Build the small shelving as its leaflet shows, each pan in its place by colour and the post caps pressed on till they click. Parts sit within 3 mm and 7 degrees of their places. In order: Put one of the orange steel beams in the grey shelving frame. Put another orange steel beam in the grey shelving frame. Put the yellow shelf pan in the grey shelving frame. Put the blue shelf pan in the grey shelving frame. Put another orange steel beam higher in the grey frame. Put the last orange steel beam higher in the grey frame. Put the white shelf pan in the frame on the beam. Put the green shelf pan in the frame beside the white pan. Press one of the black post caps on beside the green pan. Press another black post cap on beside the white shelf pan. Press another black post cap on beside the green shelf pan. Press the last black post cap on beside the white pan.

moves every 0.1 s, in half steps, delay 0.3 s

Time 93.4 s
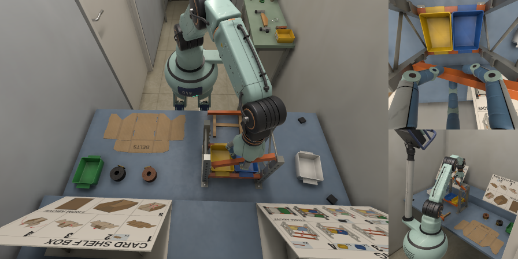C559 R538644308501600495582496443032t500471647i527513647m489506649e509563392

R497434500
R494438499
R490444500
R484456500
R480466501
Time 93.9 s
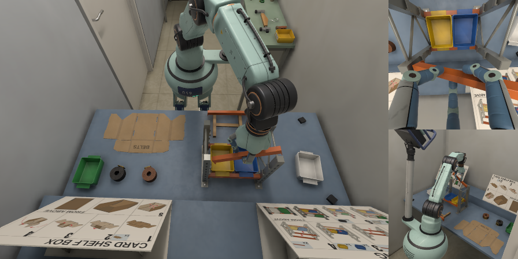C559 R538629308501600495582496443032t500471647i527513647m489506649e509561393

R480480501
R480488501
R484496500
R490500500
R496502501
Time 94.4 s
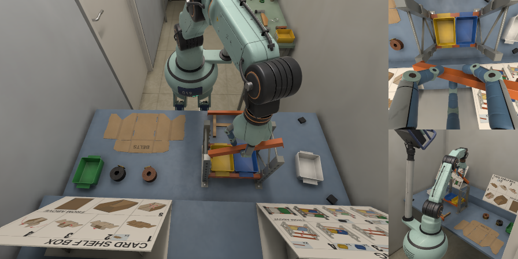C559 R533619309501600495582496443032t500471647i527513647m489506649e507560394

hold
hold
hold
R496504501
R494508502
R494508502
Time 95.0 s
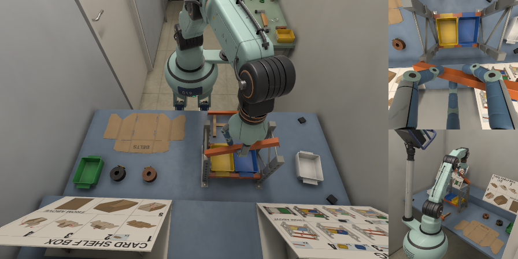C559 R531619309501600495582497443032t500471647i527513647m489506649e506559395

R498508501
R503510500
R507514499
R509516498
R512518498
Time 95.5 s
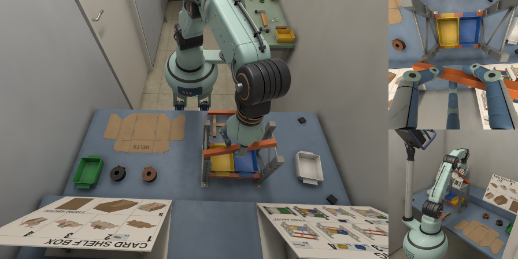C559 R530622309501600495582497443032t500471646i527513647m489506649e506559395

R512518498
R509518498
R509518498499500498500
R509518498
R509518498
